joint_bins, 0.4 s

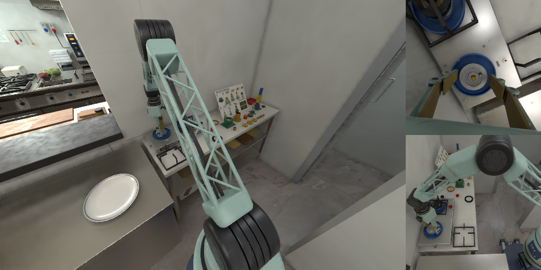R joints 23 51 82 0 47 115, 862 -354 91, 0 0 -100, -67 74 0, 102. Torso joints 177. Base. Camera 33 142 758, 48 -62 -62, -79 -62 0

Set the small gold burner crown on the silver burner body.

130 119 128 127 137 124 147 128 128 128 128
